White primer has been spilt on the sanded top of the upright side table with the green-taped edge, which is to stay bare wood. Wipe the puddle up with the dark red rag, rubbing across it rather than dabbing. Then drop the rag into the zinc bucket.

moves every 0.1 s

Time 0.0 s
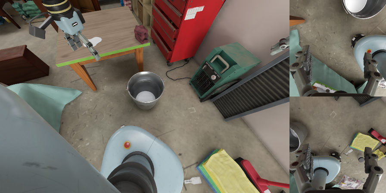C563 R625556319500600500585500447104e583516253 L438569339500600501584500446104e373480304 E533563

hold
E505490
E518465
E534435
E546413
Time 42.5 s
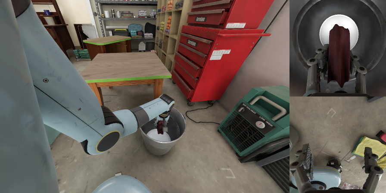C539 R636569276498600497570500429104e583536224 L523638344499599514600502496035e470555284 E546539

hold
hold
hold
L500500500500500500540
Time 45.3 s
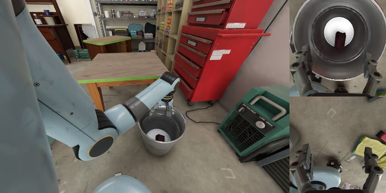C539 R636569276498600497570500429104e583536224 L523609345499599514600501496104e467555281 E546539

hold
hold
hold
hold
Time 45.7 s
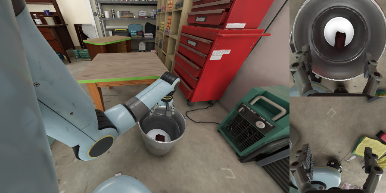C539 R636569276498600497570500429104e583536224 L523609345499599514600501496104e467555281 E546539

hold
hold
hold
hold
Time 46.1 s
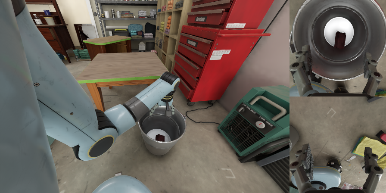C539 R636569276498600497570500429104e583536224 L523609345499599514600501496104e467555281 E546539

done
